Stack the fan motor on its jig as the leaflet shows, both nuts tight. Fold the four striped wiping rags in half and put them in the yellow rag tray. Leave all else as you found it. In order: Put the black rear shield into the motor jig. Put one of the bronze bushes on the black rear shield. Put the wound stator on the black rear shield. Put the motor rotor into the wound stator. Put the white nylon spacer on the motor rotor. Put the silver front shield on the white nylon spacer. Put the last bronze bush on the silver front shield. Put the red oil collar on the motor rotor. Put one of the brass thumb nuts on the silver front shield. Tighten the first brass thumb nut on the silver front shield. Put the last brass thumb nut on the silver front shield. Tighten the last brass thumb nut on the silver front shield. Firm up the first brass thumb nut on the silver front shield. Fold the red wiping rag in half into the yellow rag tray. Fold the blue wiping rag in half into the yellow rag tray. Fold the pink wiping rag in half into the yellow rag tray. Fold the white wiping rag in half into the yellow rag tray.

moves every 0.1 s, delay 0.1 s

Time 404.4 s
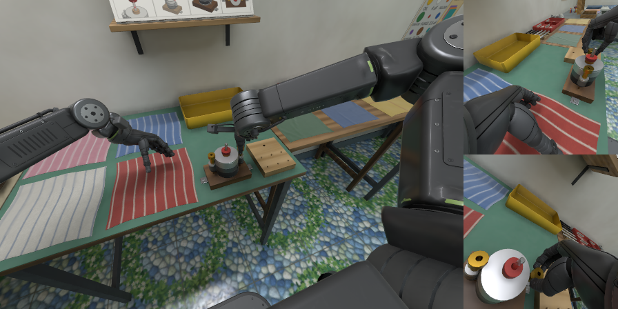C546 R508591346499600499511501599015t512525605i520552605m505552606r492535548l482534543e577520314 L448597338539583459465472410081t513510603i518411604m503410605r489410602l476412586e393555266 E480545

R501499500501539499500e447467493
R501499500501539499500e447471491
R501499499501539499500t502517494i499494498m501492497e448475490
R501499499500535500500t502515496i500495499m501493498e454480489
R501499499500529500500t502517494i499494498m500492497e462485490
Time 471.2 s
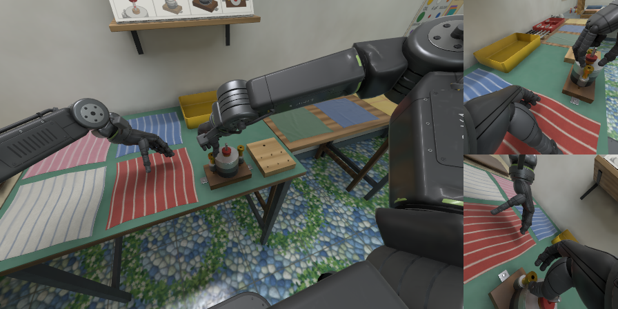C546 R486586338500600499438501578026t513520604i520559605m506559605r492534555l482533550e574523317 L448597338539582459465472410081t513510603i518411604m503410605r489410602l476412586e393555266 E480545

R500514499
hold
hold
hold
R500500499
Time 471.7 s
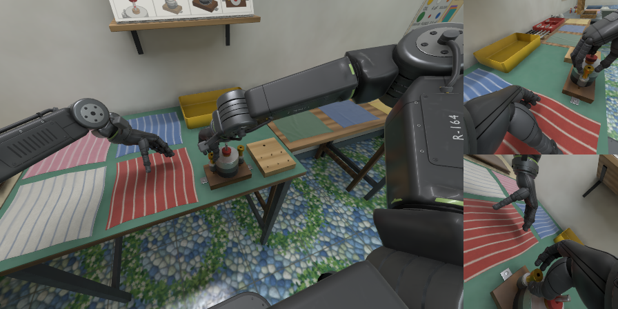C546 R486590338500600499438501578026t513520604i520559605m506559605r492534555l482533550e574525318 L448597338539582459465472410081t513510603i518411604m503410605r489410602l476412586e393555266 E480545

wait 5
R501499500
hold
hold
hold
hold
Rt500505500i500495500m500495500
hold
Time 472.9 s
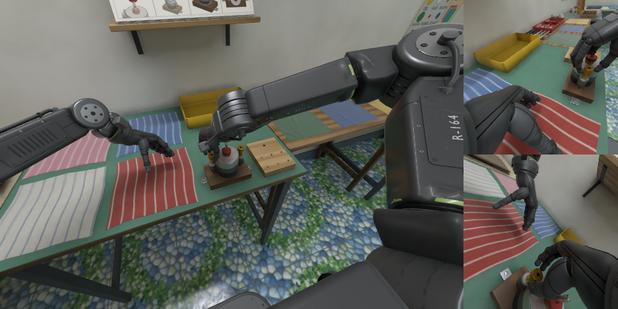C546 R486590338500600499438501578026t513520604i520559605m506559605r492534555l482533550e574525318 L448597338539582459465472410081t513510603i518411604m503410605r489410602l476412586e393555266 E480545

Rm500495500
Rt500499500i500495500m500495500
Ri500495500m500495500
Ri500495500m499500500
Rt500501500i499498500m499499500
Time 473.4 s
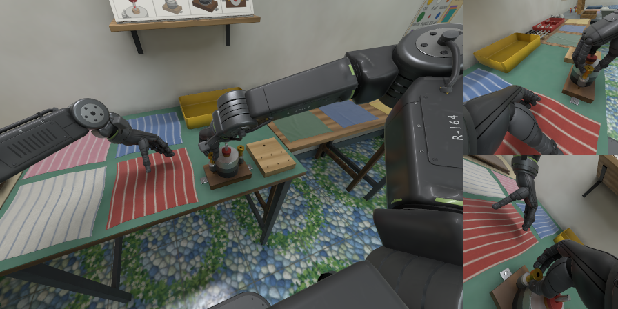C546 R486590338500600499438501578018t513521605i520552605m506553606r492534555l482533550e574525318 L448597338539582459465472410081t513510603i518411604m503410605r489410602l476412586e393555266 E480545

R500500498t501511498i499496499m499495498r500500499l500500499
Rt502519495i498493497m500491496r500500497l500500498
Rt501512497i499494498m500494497l501500498
R500500499500502500500t501513496i499493497m500493497l501501498
R500499499500507500500t501515495i499492497m500492497r500500498l501501498
R500499499501512500500t501517495r500500498
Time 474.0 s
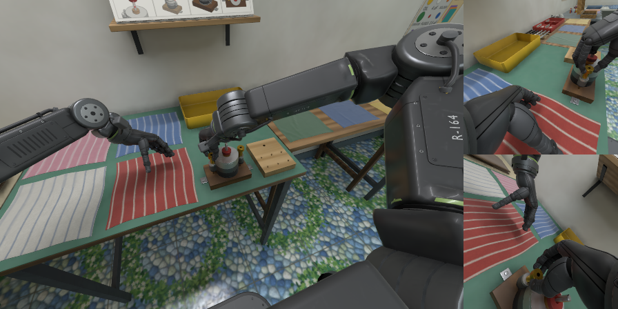C546 R486591338500600499438501578015t513524604i520551605m505551605r492534553l483533548e573525318 L448597338539582459465472410081t513510603i518411604m503410605r489410602l476412586e393555266 E480545

R500499499501518500500r500500498l500500498
R500499499500521500500m499491496r500500498l500500498
R500499500500523500500t503518494i498492497r500500498
R500499500500522500500t504517495r500500498l500500498
R500499500501520500500i498493498r500501498e481493502
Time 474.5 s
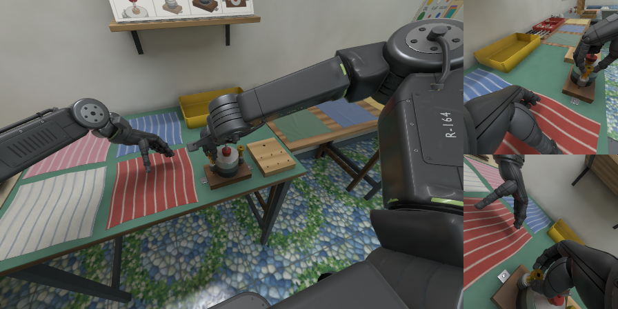C546 R486590338500600499454501589014t511524604i520550605m505552605r492534550l482533545e569524319 L448597338539582459465472410081t513510603i518411604m503410605r489410602l476412586e393555266 E480545

R500499500501516500500t506519493i498492497m500490495l500501499
Rt507522492i498491497m500489495l500501499
R501499500500505500500t509524491i498491496m500487494r499501499
Rm499487494l500501499
Rt510524491
